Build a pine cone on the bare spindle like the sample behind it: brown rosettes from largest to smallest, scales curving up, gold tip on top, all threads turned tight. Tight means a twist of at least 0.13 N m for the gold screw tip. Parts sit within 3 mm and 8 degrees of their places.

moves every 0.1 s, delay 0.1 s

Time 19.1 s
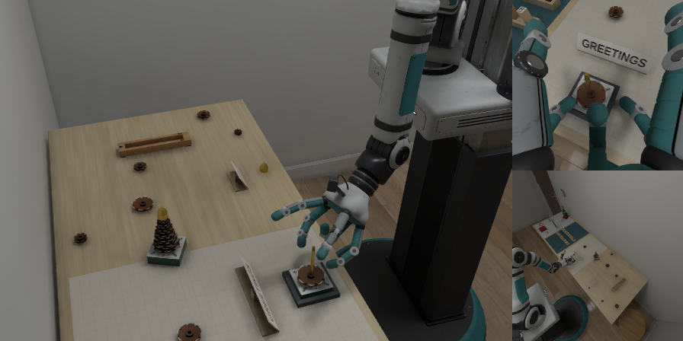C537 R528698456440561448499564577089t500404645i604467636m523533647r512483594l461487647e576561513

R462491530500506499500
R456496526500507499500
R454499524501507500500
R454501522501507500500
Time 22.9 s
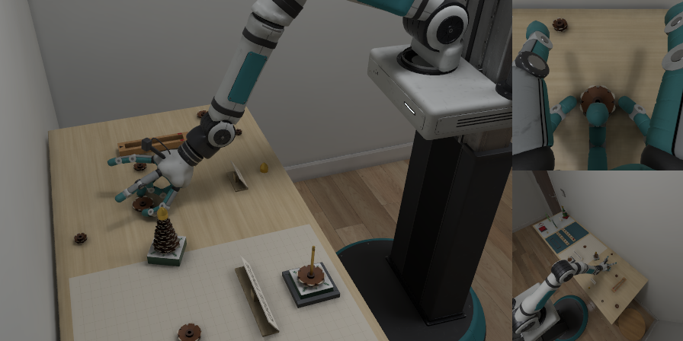C537 R431715509426563476530563571085t500406646i604467636m521529647r512483594l466489647e528588541

hold
Rm497496499l503501499
Rm495494498l505502498
Rm494493497l506502497
Rm493493496
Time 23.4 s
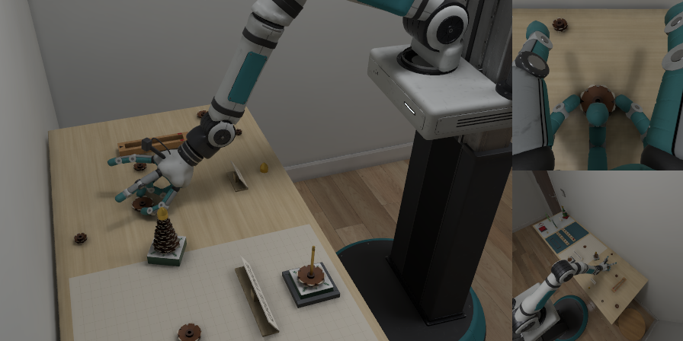C537 R431715509426563476530563571083t500406646i604467636m520527647r512483594l468489647e528588541

Rm492494496l506504497
Rl506506496
hold
hold
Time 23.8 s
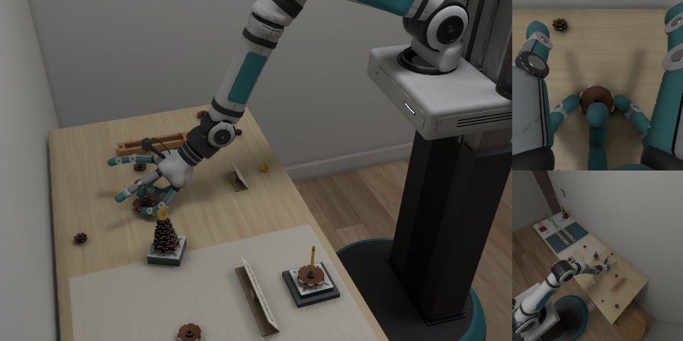C537 R431715509426563476530563571082t500406646i604467636m519526646r512483594l467489646e528588541

R502485499t500498499m500501501l502501501
R505471496500499500500l503500501
R511461489500498500500
R517459481500497500500m499498499
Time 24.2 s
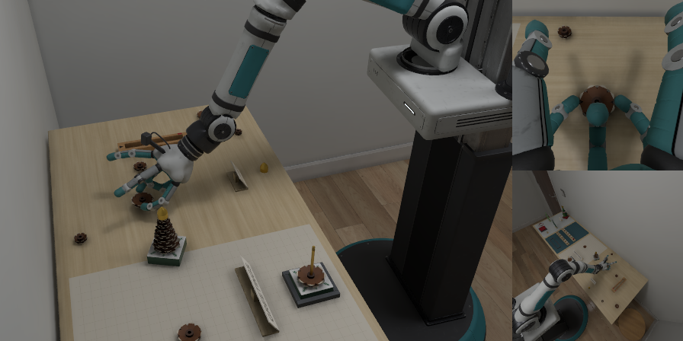C537 R432707507426563475530563572085t500405645i604467636m520527647r512483594l467489647e533580541

R523462474500496500500l502501500
R528468469500495500500
R531474467500496500500
R533478466500496500500
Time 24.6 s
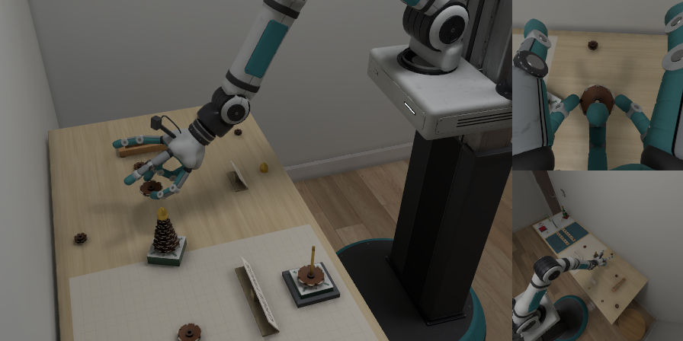C537 R443691495428563471525563574084t500404645i604467636m520527647r512483594l467488648e544568537

R536482466500496499500
R538484466500497499500
R539487467499497500500
R541489468499497500500
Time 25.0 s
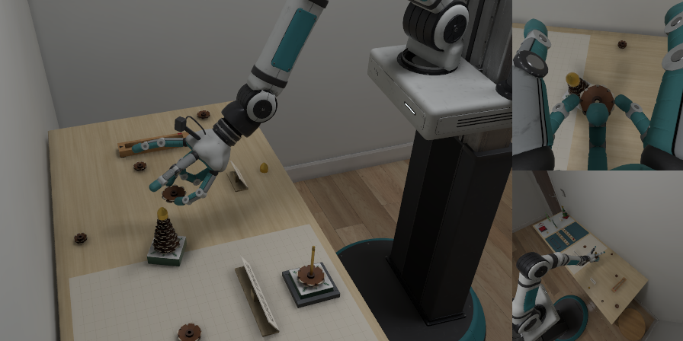C537 R459684479429563468522563575084t500404645i604467636m520526647r512483594l467488648e555561532

R542491470500497500500
R544493471500497500500
R545495473500498500500
R546496474500498500500
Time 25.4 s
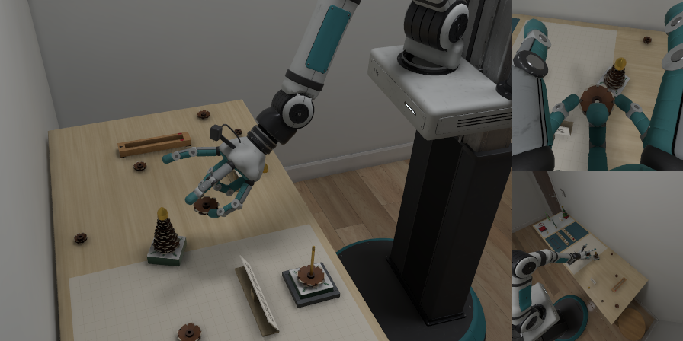C537 R478681465431563465518563576084t500404645i604467636m520526647r512483594l467488648e565557527

R547497476500498500500
R548498478500497500500
R549500480
R550502482500498499500
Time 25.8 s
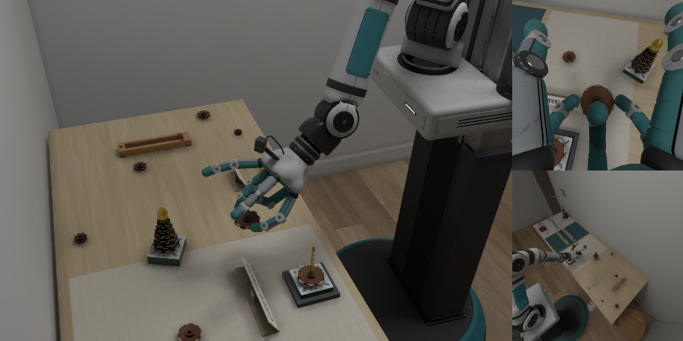C537 R499680454432563463516563576084t500404645i604467636m520526647r512483594l467488648e575555522

R550503484500498499500
R548504487499498500500
R539506491
R528507495500499500500
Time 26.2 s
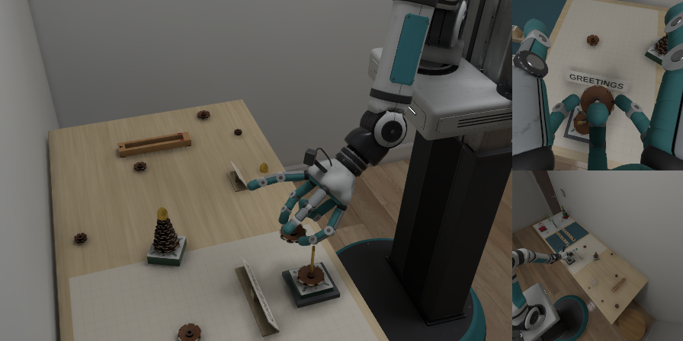C537 R520682447433563460514563576084t500404645i604467636m520526647r512483594l467488648e584554518

R515504498
hold
R500499501
hold
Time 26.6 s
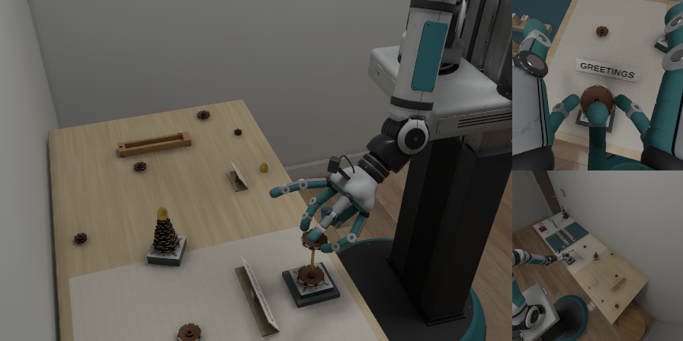C537 R526684446433563460514563576084t500404645i604467636m520526647r512483594l467488648e585555517

hold
hold
R501503501
R501508501
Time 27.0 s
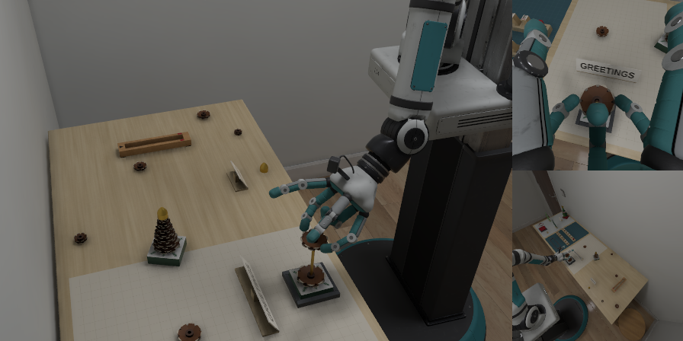C537 R526684446433563460514563576084t500404645i604467636m520526647r512483594l467488648e585555516

R500510501
R500510501
R501515502
R501521502
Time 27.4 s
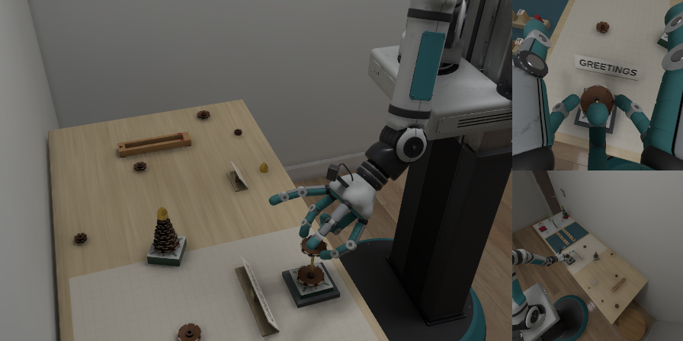C537 R526690446433563460514563577084t500404645i604467636m520526647r512483594l467488648e584559512

R500527501
R500531501
R501528501
R501521501
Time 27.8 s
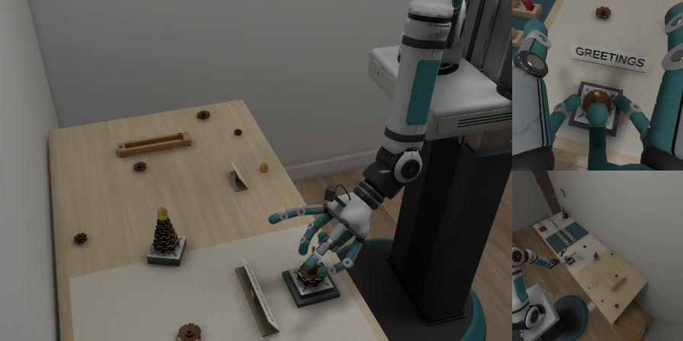C537 R526703446433563460514563577083t500404645i604467636m519525646r512483594l469489648e580568503

R501511502
hold
hold
Rl501501500
Rm502503500l497499500
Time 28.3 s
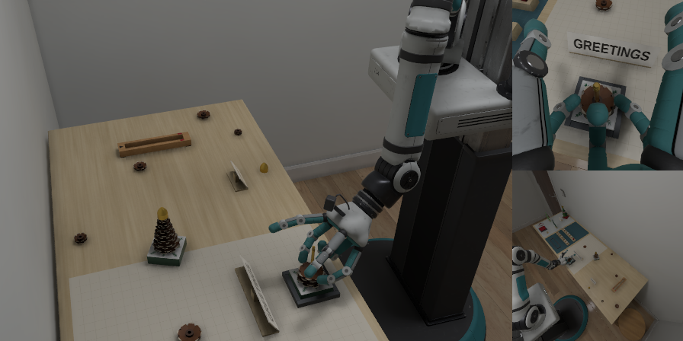C537 R526706446433563460514563576083t500404645i604467636m519525646r512483594l469489648e580570502

Rm502502499l496499500
Rm502502499
Rm502503500
Rm501503501l499501499
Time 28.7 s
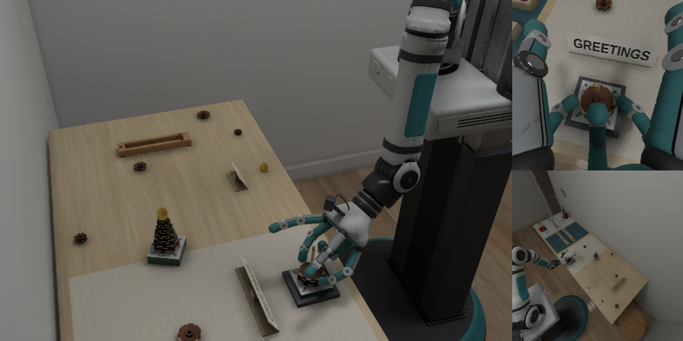C537 R526706446433563460514563576086t500404645i604467636m522528646r512483594l466488648e580570502

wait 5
Rm498497500l504501500
hold
Rm498497500l503501500
hold
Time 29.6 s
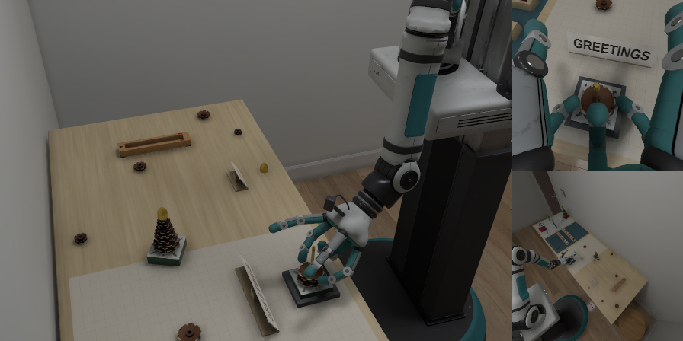C537 R526706446433563460514563576085t500404645i604467636m520527646r512483594l468489647e580570502

Rm499499500l502501500
hold
Rl503502499
Rl504502499
hold
Rm498499500l503502498
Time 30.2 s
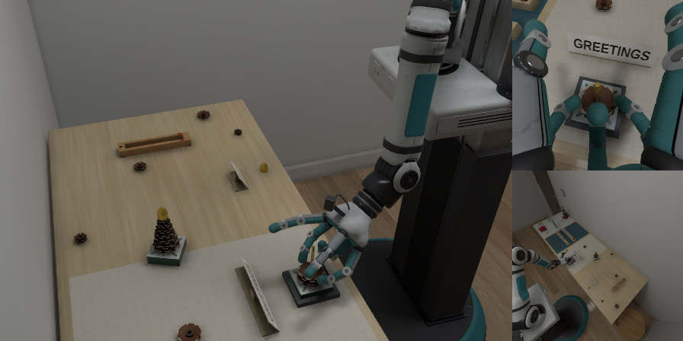C537 R526706446433563460514563576084t500404645i604467636m520527647r512483594l469490647e580570502

hold
Rm497499500l501501499
hold
R500498501500499500500m497498499l500501500
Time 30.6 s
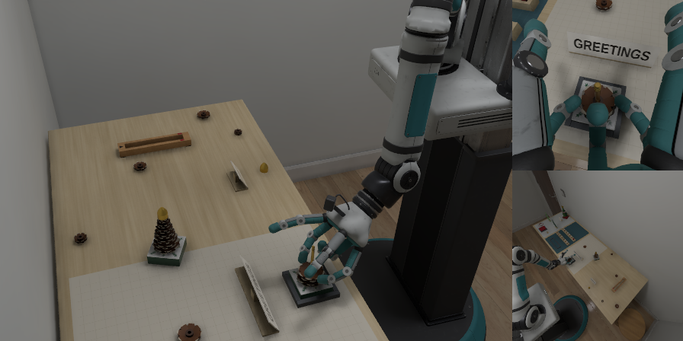C537 R526706446433563460514563576084t500404645i604467636m519527647r512483594l469490646e580570502

R500498501500497500500m497498499l500501501
R500498501500493500500
R500498502500489500500
R500499502500487500500m501500500l502500499
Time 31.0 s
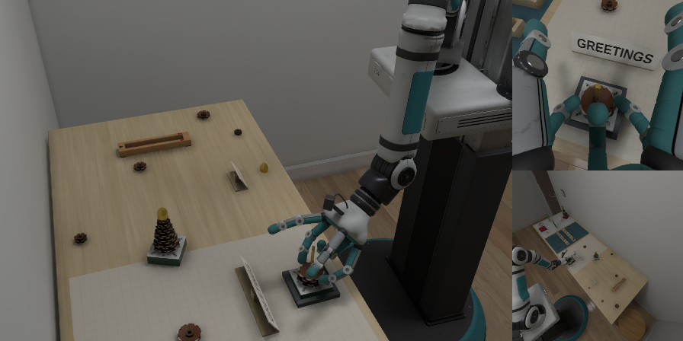C537 R526706446437563454506563578084t500404645i604467636m518526647r512483594l468490647e577569504

R500499502499486500500m502500500
R500499502499485500500m503500499l502499499
R500499502500485500500m503500499l503499499
R499499501500485500500m501500500l502500499
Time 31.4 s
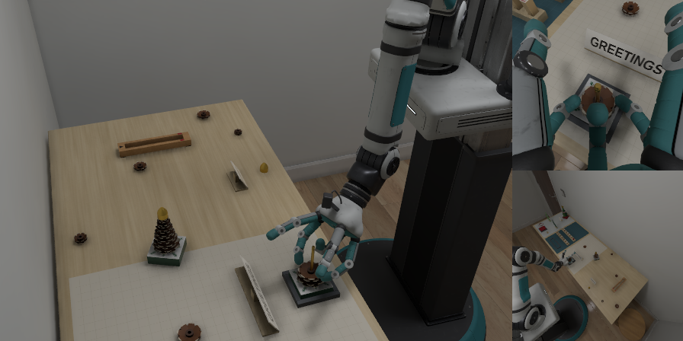C537 R526705446449563441488563577085t500404645i604467636m521526646r512483594l469489647e572568507

R499499502500486499500m499500500
R500500502500492499500l500502500
Rm498500500l499503500
R501500501l499504500
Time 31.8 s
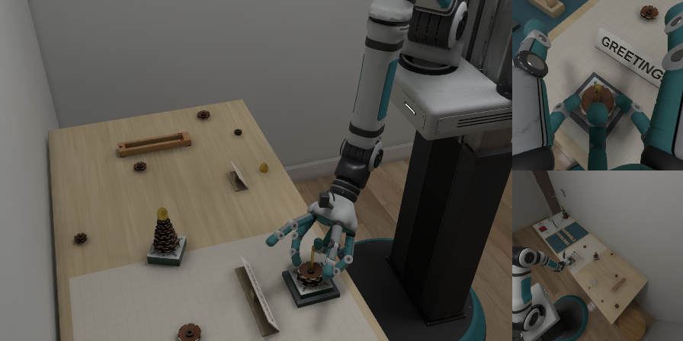C537 R526706446457563435479563575085t500404645i604467636m520527646r512483594l469490646e568568510

Rl499504500
Rm498499500l499502501
Rm497499500l500500501
Rm500502500l497500500
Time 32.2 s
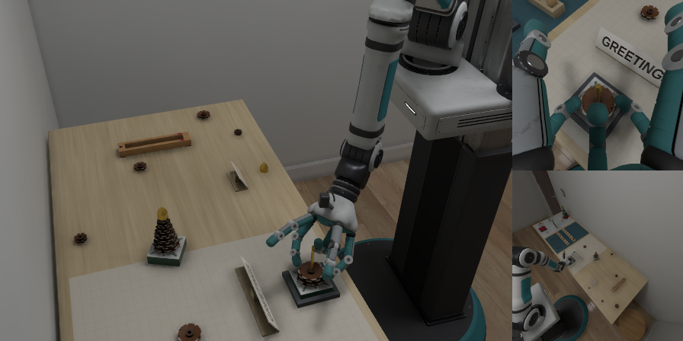C537 R526706446457563435479563575084t500404645i604467636m520526647r512483594l467492647e568568510

Rm501504500l497500499
hold
Rm502502500l499499500
Rl500498500
Rm501500500
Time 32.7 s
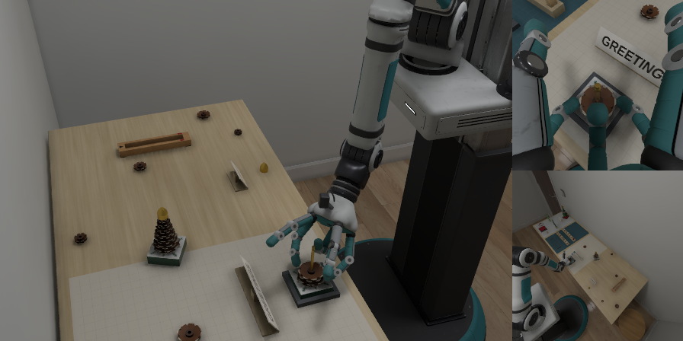C537 R526706446457563435479563575087t500404645i604467636m522530647r512483594l465490647e568568510

Rl500498500
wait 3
R501486501
R501473502
R498461503
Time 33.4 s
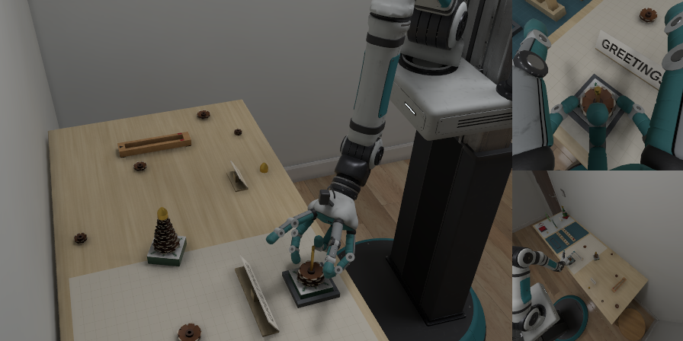C537 R526700446457563435479563575087t500404645i604467636m522530647r512483594l465489647e570564513

R493457501499501500500
R479464492499503500500
R465477483500504500500
R458492478500504501500
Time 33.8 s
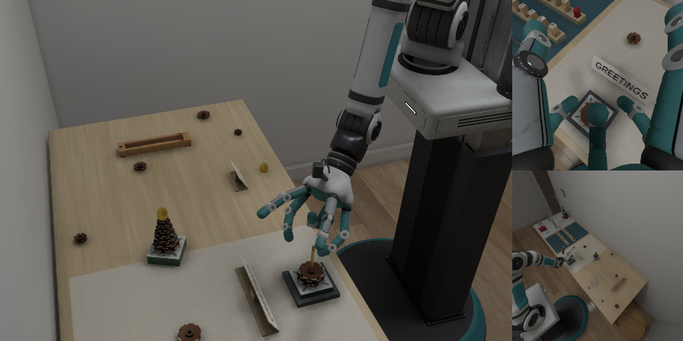C537 R517686442455563436482563575087t500404645i604467636m522530647r512483594l465489647e573556521

R456504478500504501500
R456513480500504500500
R456516481499504500500
R457519482499504501500
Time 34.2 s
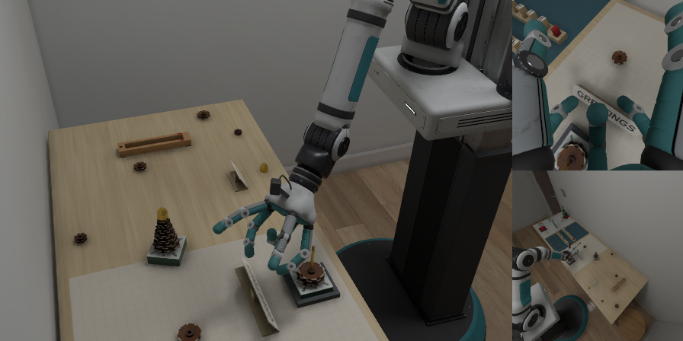C537 R497690432451563439486563576087t500404645i604467636m522530647r512483594l465489647e563566515

R458522483499504501500
R459524484499503501500
R462525486500503501500
R471522490500503501500
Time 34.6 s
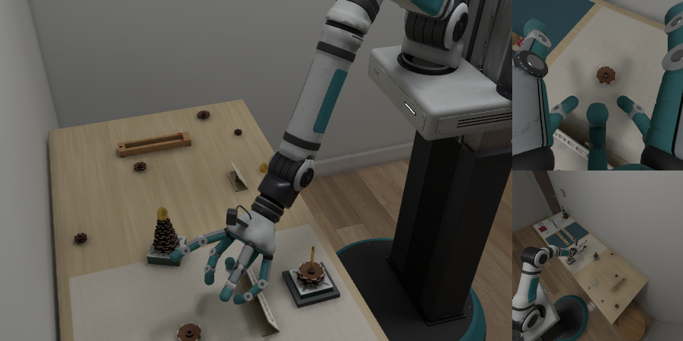C537 R478701425448562442490563577087t500404645i604467636m522530647r512483594l465489647e553582508

R481517493
R491509497499501500500
hold
hold
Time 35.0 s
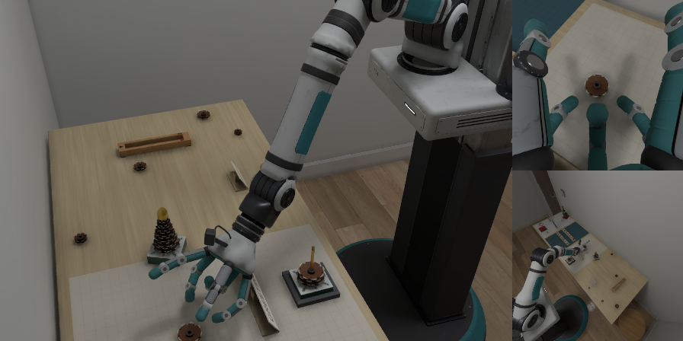C537 R473706423447562442491564577087t500404645i604467636m522530647r512483594l465489647e550588506

hold
R500499501
hold
R498502499t500502501
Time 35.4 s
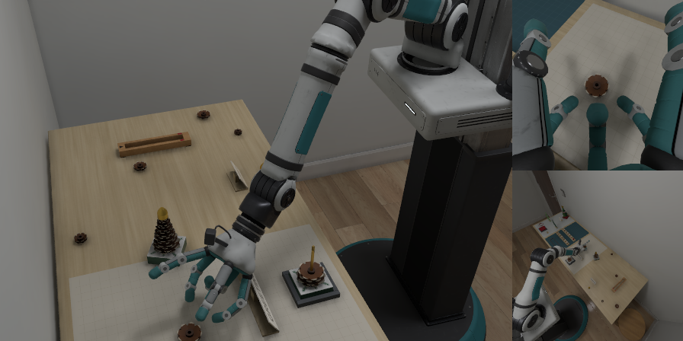C537 R473706423447562442491564577087t500404645i604467636m522530647r512483594l465489647e550588506

R495507494
R493511491
R492512490
R491512490
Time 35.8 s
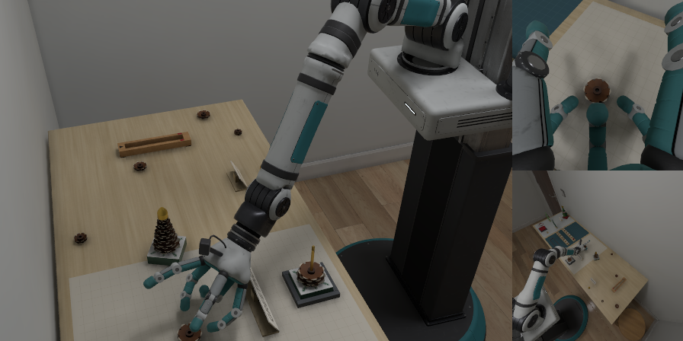C537 R469711419447562442491564577086t500406646i604467636m522530647r512483594l465489647e548595504

R492511491
R495508495
R498502498
R500499501
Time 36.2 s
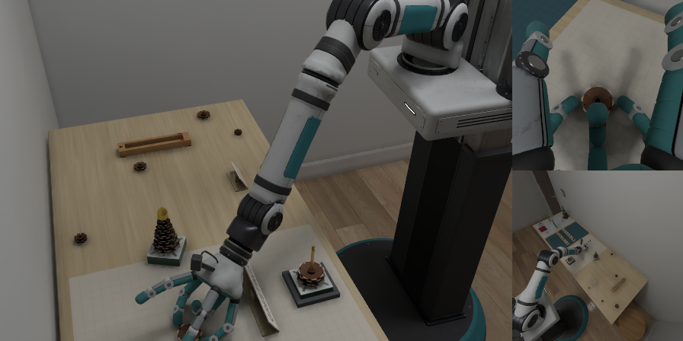C537 R467715416447562442491564577086t500406646i604467636m522530647r512483594l465489647e547600503

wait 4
R501498501
hold
hold
hold
Rm495493500l508502500
hold
hold
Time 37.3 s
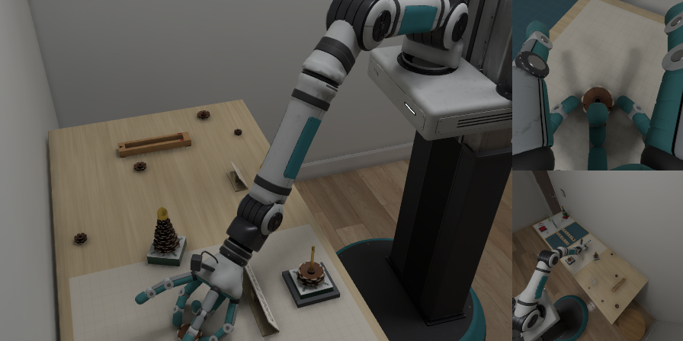C537 R467715416447562442491564577083t500406646i604467636m520527647r512483594l468490647e547600503

Rl503501500
Rl502501500
Rm498498499l503502499
R500498501m497497499l504503499
Rm496497498l504504498
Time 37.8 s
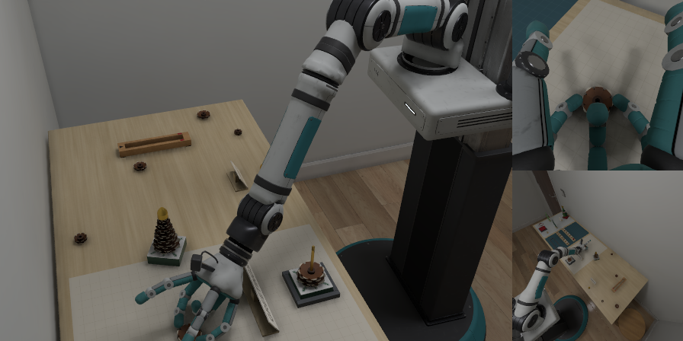C537 R467715416447562442491564577081t500406646i604467636m518524647r512483594l472491647e547600503

Rm495497498l505504498
Rm495497498
hold
hold
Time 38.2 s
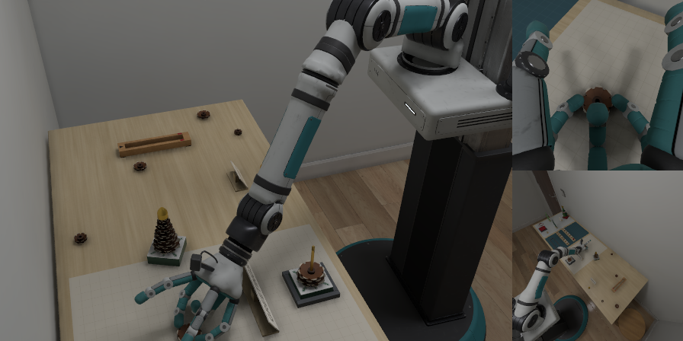C537 R467715416447562442491564576080t500406646i604467636m517523647r512483594l473492647e547600503

R507488505500499500500t500498499m500501500l498499500
R514478509m501502501l496498501
R523469512500498501500m502502501
R531468515500497500500m501501500l499499500
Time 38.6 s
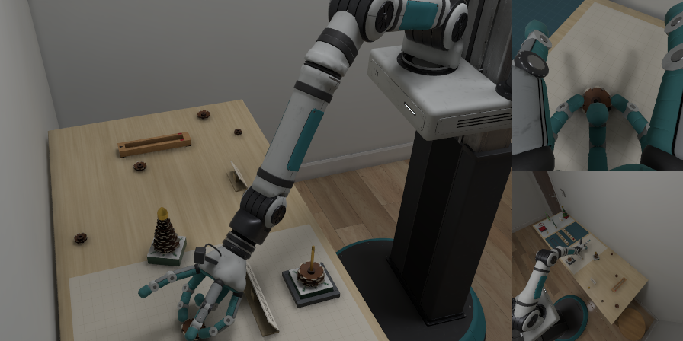C537 R471709418447562442490564576081t500404645i604467636m517523647r512483594l472491647e550590505

R536469516500495500500l501500500
R539472517500494500500m500499500l502501500
R540474518500494500500
R540476519500493499500
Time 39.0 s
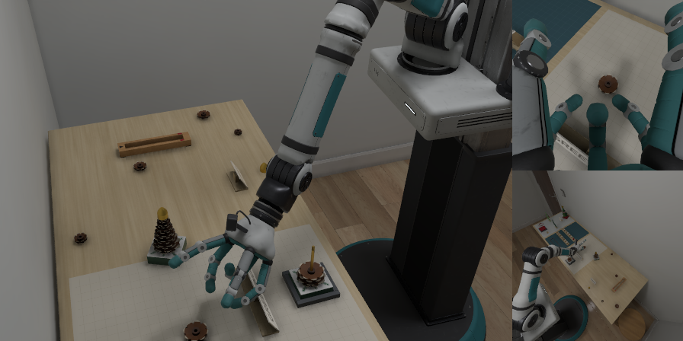C537 R487696425451561438484564575082t500404645i604467636m517524647r512483594l472491647e558573511

R541478520500492499500
R541479521500491500500
R542481523500491500500
R542483524500491500500
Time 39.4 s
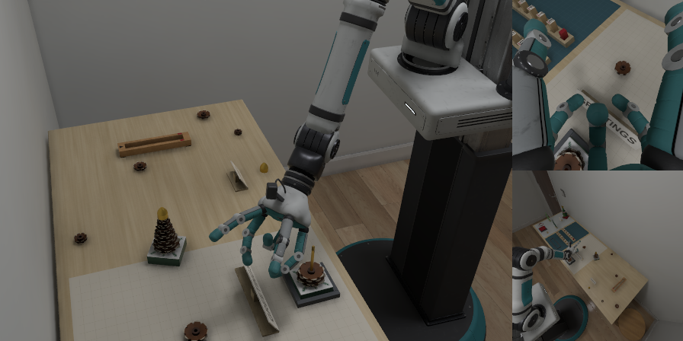C537 R505686434459561432475564573082t500404645i604467636m517523647r512483594l473491647e567560520

R541486524500491499500
R539491524500491499500
R531499520500492500500
R520506514500494500500
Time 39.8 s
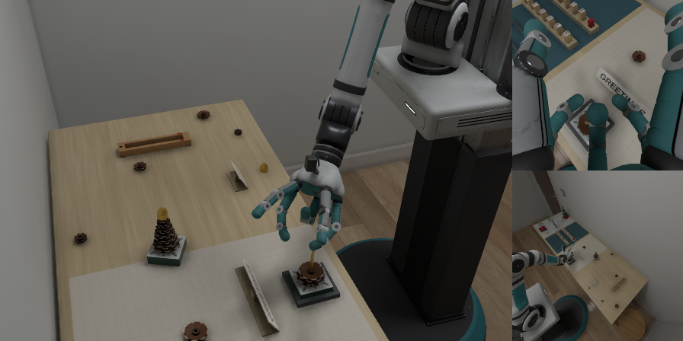C537 R522682444468561428466564569082t500404645i604467636m517523647r512483594l473491647e573553527

R510506507
hold
hold
hold
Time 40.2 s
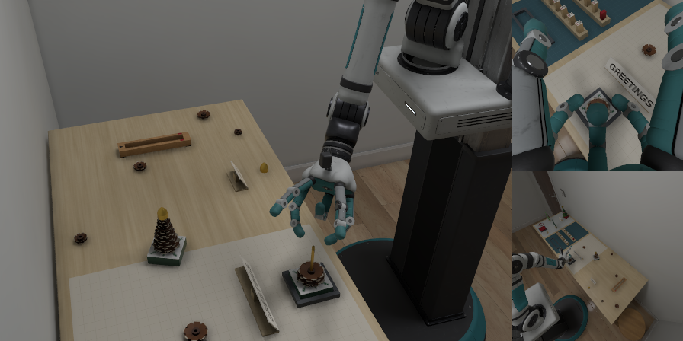C537 R526684446471562427464564568082t500404645i604467636m517523647r512483594l473491647e573553527

R489500495500502500500
R477501487500505500500
R466508481500508500500
R459513478500510500500
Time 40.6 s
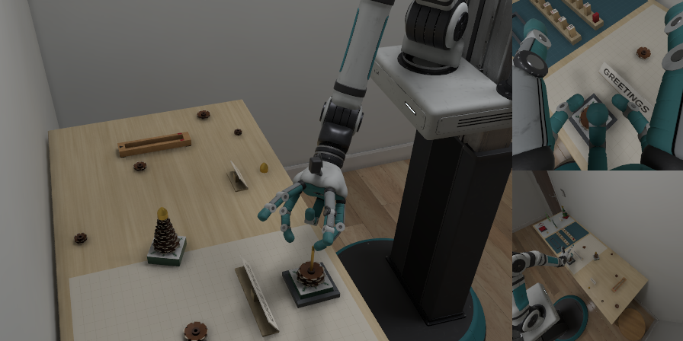C537 R517685441466562429468564570082t500404645i604467636m517523647r512483594l473491647e569557523

R456517478500510500500
R456518479500510500500
R456519481500510500500
R456520483500510501500
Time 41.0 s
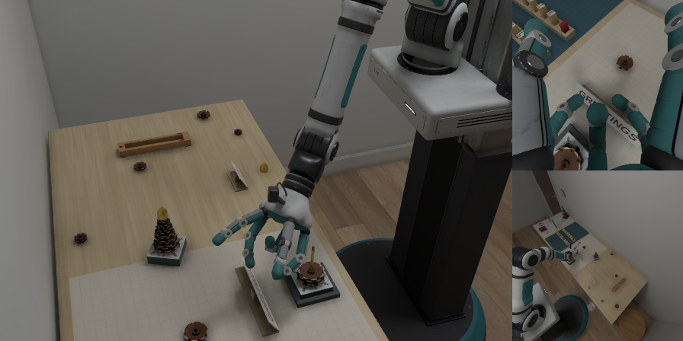C537 R497694431456562435480564574082t500404645i604467636m517523647r512483594l473491647e560569514

R456522484500509501500
R458522485500509501500
R466519489499507501500
R477516493499504500500
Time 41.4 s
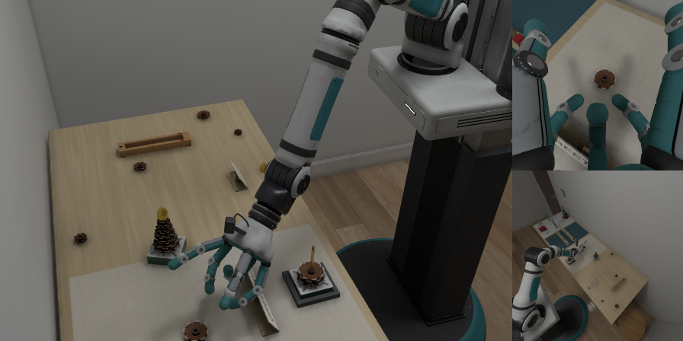C537 R478704424448562441489564576082t500404645i604467636m517523647r512483594l473491647e552584507

R489508497500502500500
R497501500
hold
R501499502
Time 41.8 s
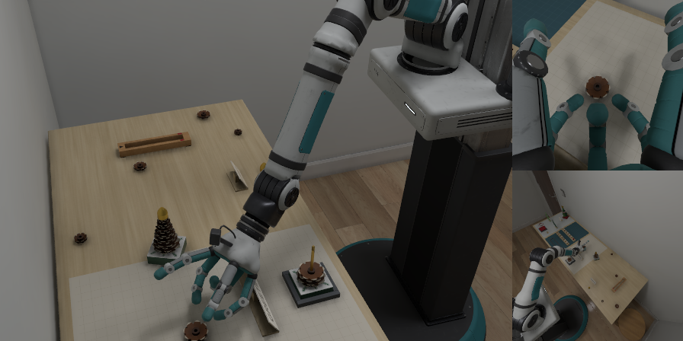C537 R475707423448562442490564577082t500404645i604467636m517523647r512483594l473491647e551587506

hold
hold
Rm501503499l497499499
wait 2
Rm503503500l496499500
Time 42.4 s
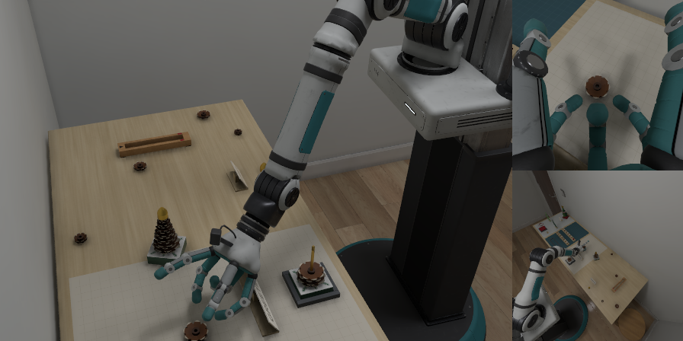C537 R475707423447562442490563577083t500404645i604467636m518526646r512483594l471490646e551587506

Rm503504501l496499501
Rl495499501
Rm502502500
Rm501501500l498499500
hold
